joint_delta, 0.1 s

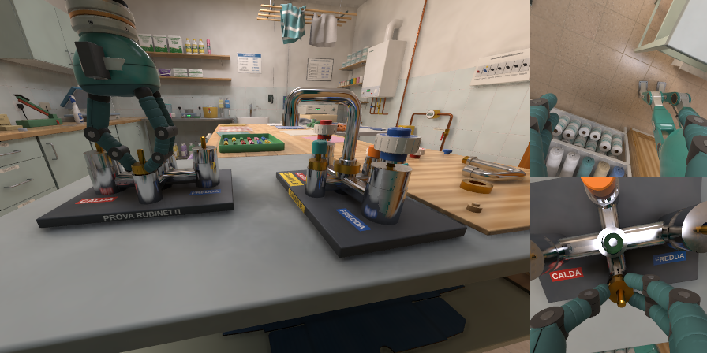R joints 125 40 -98 88 -69 75 4, 500 -22 939, -1 -2 -100, -43 -90 3, 15, tips 0 -16 144, 12 14 146, -12 17 146. L joints 99 118 -49 124 -56 106 -51, 302 380 1116, 0 0 -100, 0 -100 0, 126, tips 0 75 145, 12 -74 147, -12 -74 147. Torso joints 433. Base. Head -30 20. Camera 185 -46 1010, 81 -47 -34, -50 -87 0

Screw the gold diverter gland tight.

R516500476502525483775485t500536478i500470484m500471486 L500501499502501499500500 B500500500
